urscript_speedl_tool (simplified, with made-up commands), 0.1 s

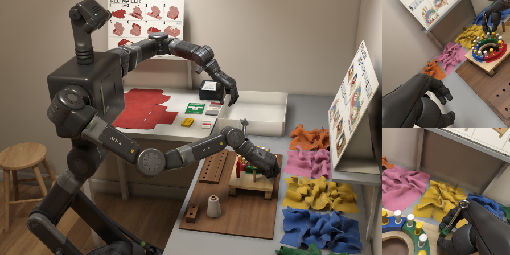R 239 956 1455, 16 95 27, 93 -6 -35, 15, tips 15 32 124, 24 61 126, 6 62 126, -10 43 57, -22 42 51. L 111 829 1821, 0 100 -1, -92 0 39, 20, tips 15 -29 124, 24 -64 125, 6 -65 125, -10 -40 66, -21 -39 60. Base. Camera 1039, -2 46 89, 100 5 0

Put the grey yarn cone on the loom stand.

right: speedl(in_tool([-0.009, 0.004, -0.035, 0.00, 0.00, 0.00]), a=5)
right: rq_move(186)
right: set_thumb([0.000, 0.000, 0.000])
right: set_index([-0.010, 0.005, -0.004])
right: set_middle([0.000, 0.000, 0.000])
right: set_ring([0.000, 0.006, 0.035])
right: set_little([0.010, -0.010, 0.033])
left: speedl(in_tool([0.000, 0.000, 0.000, 0.00, 0.00, 0.00]), a=5)
left: rq_move(202)
left: set_thumb([0.000, 0.000, 0.000])
left: set_index([0.000, 0.000, 0.000])
left: set_middle([0.000, 0.000, 0.000])
left: set_ring([0.000, 0.000, 0.000])
left: set_little([0.000, 0.000, 0.000])
set_base([0.000, 0.000, 0.00])
